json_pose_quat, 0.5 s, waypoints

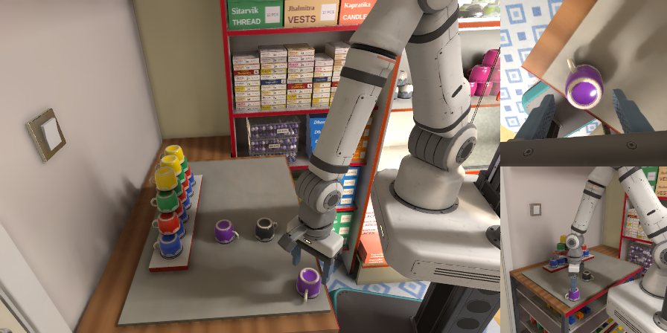R 343 248 886, 0 0 -100, 85 -52 0, 68. Base. Camera 366 706 1441, 20 -83 -53, -98 -21 -4
{"arm": {"position": [0.343, 0.248, 0.886], "rotation": [0.002, -0.872, -0.489, 0.000], "gripper": 0.068}, "base": [0.000, 0.000, 0.000]}

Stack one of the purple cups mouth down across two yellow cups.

{"arm": {"position": [0.343, 0.248, 0.854], "rotation": [0.002, -0.875, -0.485, 0.000]}}
